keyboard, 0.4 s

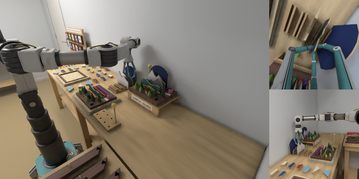R -50 468 1050, 6 100 4, 76 -7 64, 12, tips 0 -8 199, 13 6 199, -14 6 200. Base. Camera 554, -1 48 88, 100 2 0

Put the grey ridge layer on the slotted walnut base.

> a4 r77 s4 x12
